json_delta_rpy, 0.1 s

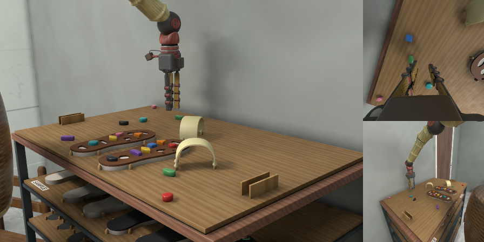R 756 -122 80, -1 0 -100, -93 -38 1, 30. Base. Camera -279 -1153 369, 71 67 -24, 68 -73 -3

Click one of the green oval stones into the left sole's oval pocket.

{"arm": {"position": {"x": 11.4, "y": 1.6, "z": -3.7}, "rotation": {"roll": -0.2, "pitch": 0.1, "yaw": -2.3}}}
